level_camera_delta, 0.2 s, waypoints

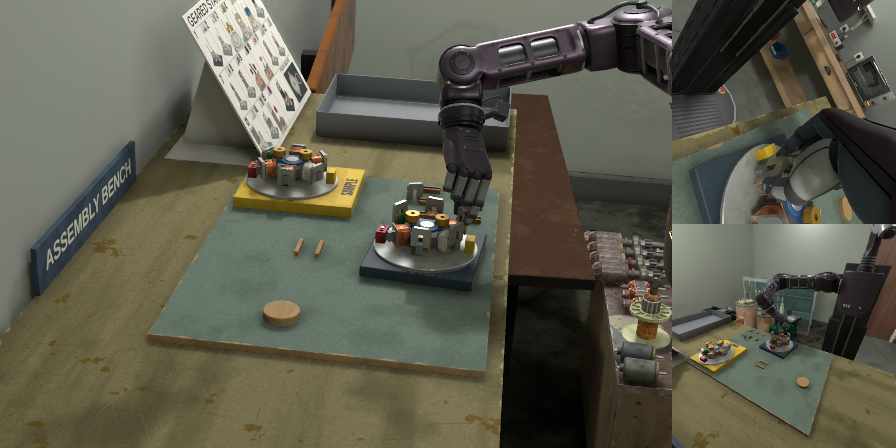R 197 653 1427, -18 98 -9, 27 -4 -96, 13, tips 14 21 105, 14 56 106, 5 38 53, -9 36 47, -18 35 43. Base. Camera 734, 1 43 90, 100 -3 0

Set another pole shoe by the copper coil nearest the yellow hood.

R500500500500500500504t500497500i500504500m500500500r500500500l501499501 B500500500
